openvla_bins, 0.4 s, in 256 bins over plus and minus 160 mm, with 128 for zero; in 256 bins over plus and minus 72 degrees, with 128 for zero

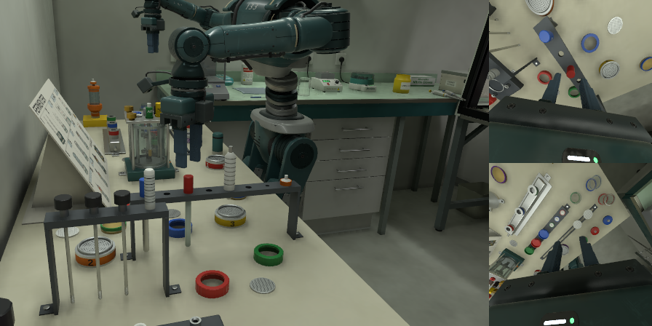R -363 -450 1659, -5 95 32, 23 -30 93, 34. L -108 -9 799, -4 95 31, 44 -26 86, 36. Base. Camera 449, 5 -95 -32

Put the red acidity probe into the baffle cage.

128 128 128 128 128 128 79 127 151 136 128 128 128 84 128 128 128
